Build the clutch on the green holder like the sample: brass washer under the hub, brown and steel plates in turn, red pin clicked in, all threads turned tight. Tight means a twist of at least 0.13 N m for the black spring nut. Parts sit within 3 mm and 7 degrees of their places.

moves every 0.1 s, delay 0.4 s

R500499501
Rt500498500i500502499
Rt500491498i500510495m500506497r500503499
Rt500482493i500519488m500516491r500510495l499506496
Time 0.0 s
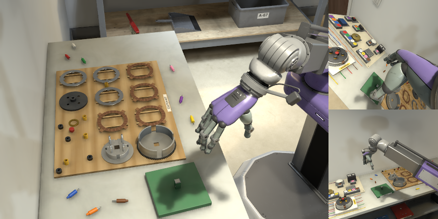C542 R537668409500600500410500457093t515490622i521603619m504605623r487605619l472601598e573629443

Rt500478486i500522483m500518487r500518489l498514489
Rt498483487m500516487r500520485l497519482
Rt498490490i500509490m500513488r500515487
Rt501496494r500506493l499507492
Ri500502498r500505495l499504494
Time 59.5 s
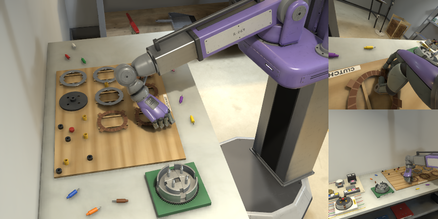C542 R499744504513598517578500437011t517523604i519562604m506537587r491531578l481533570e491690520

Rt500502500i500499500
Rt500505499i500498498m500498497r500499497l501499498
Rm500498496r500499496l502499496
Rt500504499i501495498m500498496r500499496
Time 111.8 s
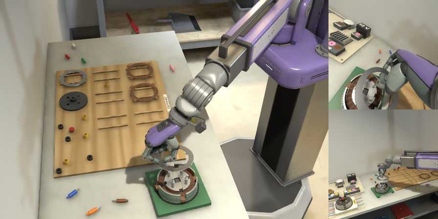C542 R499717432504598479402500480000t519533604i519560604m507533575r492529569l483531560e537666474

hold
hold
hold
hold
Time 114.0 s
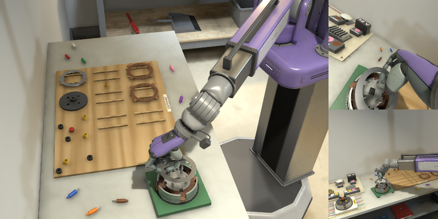C542 R500723430499599485401497486000t519533604i519560604m507533575r492529569l483531560e540672467

R500514501
R500511501
R500507501
R500504502
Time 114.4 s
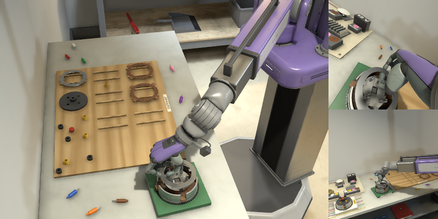C542 R500728430497599486401496488000t519533604i519560604m507533575r492529569l483531560e541676466

hold
hold
hold
hold
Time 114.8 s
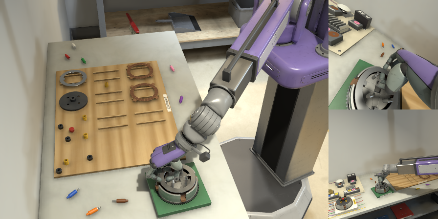C542 R500733430497599486401496488000t519533604i519560604m507533575r492529569l483531560e541681465

hold
hold
R500497501
R500496501
R500495500
R501495500501500500500
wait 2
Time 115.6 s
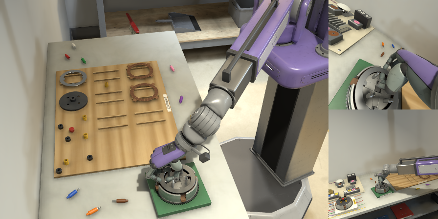C542 R499733430497599486401496488000t519533604i519560604m507533575r492529569l483531560e541681466

R500502501
R500504501
hold
R500501501
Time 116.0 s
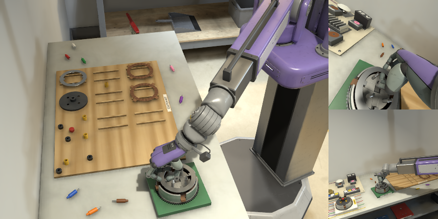C542 R500732430497599487401496488000t519533604i519560604m507533575r492529569l483531560e541680465

hold
hold
hold
hold
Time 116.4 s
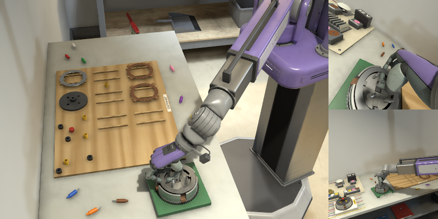C542 R500733430497599487401496488000t519533604i519560604m507533575r492529569l483531560e541681465

hold
Rt499500499i500498499m500500501
Rt498496500i499504501m500501503r500501502l500500502
Rt498491500i498511501m500502506r499502505l499501508
Rt498490502i498514502r499502506
Rt500492501
R500499501t500496500m499501503r500501503l500501505
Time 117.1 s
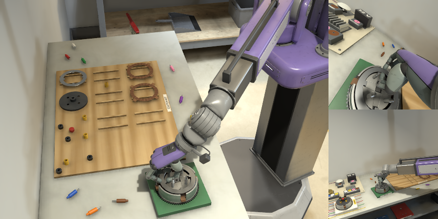C542 R500734430497599487401496488000t518533604i519560604m507533575r492529569l483531561e541681465

Ri500501500m499501503r500500503l500501502
Rm500501503l500501502
Rm500502504r500500503l500501502
Rm500502504r500500504
